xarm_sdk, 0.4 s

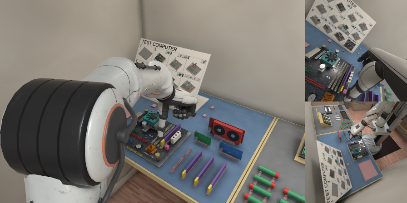R 596 398 111, 0 0 -100, 97 24 0, 99, tips 21 -15 175, 21 148 176, 9 62 105, -14 57 94, -30 56 85. Base. Camera 136 -100 667, 49 67 -56, 79 -61 -4
arm.set_servo_cartesian([596.3, 397.5, 110.9, 179.8, -0.1, 103.6])
arm.set_gripper_position(617)
arm.move_thumb(21.5, -15.4, 175.3)
arm.move_index(21.2, 147.8, 176.4)
arm.move_middle(8.9, 61.8, 105.1)
arm.move_ring(-13.8, 56.9, 93.8)
arm.move_little(-30.2, 55.6, 84.9)
base.move(0.0, 0.0, 0.0)

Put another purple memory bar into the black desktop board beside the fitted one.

arm.set_servo_cartesian([583.9, 311.4, 97.5, 179.9, -0.2, 103.6])
arm.set_gripper_position(614)
arm.move_thumb(21.3, -15.8, 175.7)
arm.move_index(21.2, 148.2, 176.7)
arm.move_middle(9.1, 61.7, 105.1)
arm.move_ring(-13.7, 57.0, 93.3)
arm.move_little(-29.9, 55.7, 84.9)
